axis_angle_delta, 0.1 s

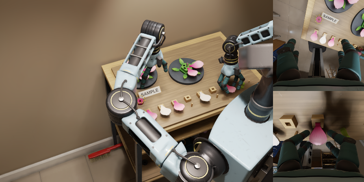R 305 -374 54, -32 11 -94, -35 -94 0, 43, tips 19 -30 131, 19 30 131, -19 29 131, -19 -29 131. L 488 -21 255, 0 0 -100, 0 -100 0, 112, tips 19 66 131, 19 -66 131, -19 -66 131, -19 66 131. Base. Camera -89 569 1132, 48 -43 -76, -67 -74 -1

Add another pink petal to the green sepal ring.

right position: 0.0 0.0 -0.3; rotation: 0.48 -0.86 -0.16 0.3; gripper: 4.3; thumb: 0.0 0.0 0.0; index: 0.0 0.0 0.0; middle: 0.0 0.0 0.0
left position: 0.0 0.0 0.0
base: 0.0 0.0 0.0
